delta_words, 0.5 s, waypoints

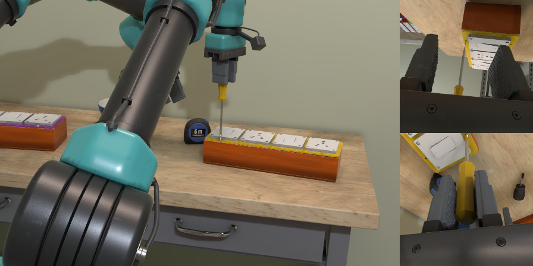R 66 287 1318, 0 100 0, -60 0 -80, 20. L -61 359 1385, 43 85 -31, 53 4 85, 57. Camera 506, 1 31 95, 100 -3 0

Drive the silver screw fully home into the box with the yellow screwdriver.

R left 1 down 3 near 2 cw 59 close 20 L up 1
